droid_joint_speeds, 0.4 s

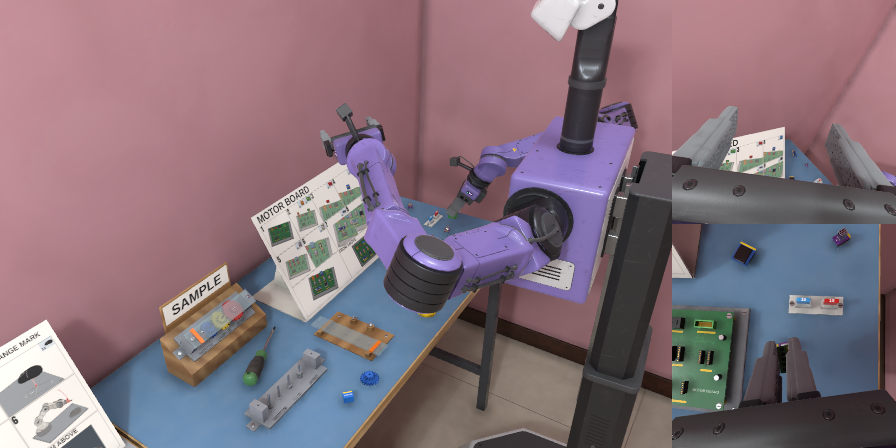R joints 120 104 31 128 34 52 19, 421 -372 79, 51 7 -86, 15 -99 0, 12. L joints 143 73 53 133 52 10 62, 503 106 499, 67 -74 -7, -72 -67 18, 94. Torso joints 790. Base. Camera -113 1157 987, 46 -73 -51, -86 -51 -4

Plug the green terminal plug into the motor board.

[0.10, -0.80, -0.28, 0.07, -0.50, 0.34, 1.61, 0.93, 0.01, 0.00, -0.01, 0.00, 0.01, 0.00, -0.01, 0.00, 0.000, 0.000, 0.000, 0.000]
